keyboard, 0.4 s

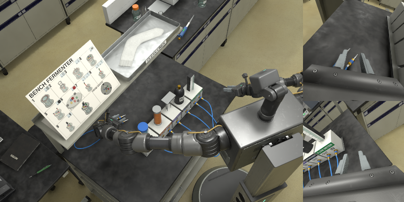R 377 1539 1111, -66 56 50, 72 28 63, 31. L -301 1596 957, 44 58 69, 85 -1 -53, 38. Base. Camera 1659, -6 83 56, 100 7 0

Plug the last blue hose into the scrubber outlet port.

L> a9 r4 s13 k2 e3 j2
